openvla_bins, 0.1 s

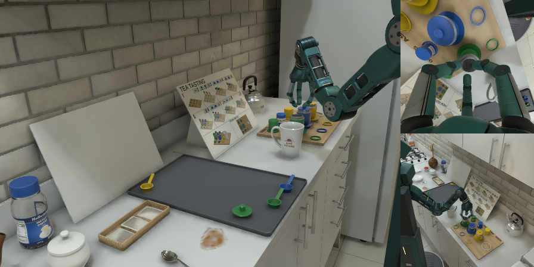R 407 -124 1451, 3 94 33, -13 33 -94, 26, tips 0 -22 152, 18 10 152, -18 11 152. Base. Camera 539, -5 -94 -34

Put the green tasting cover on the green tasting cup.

118 133 112 128 119 125 48 128 128 128 128 128 128 128 128 128 128 128 128
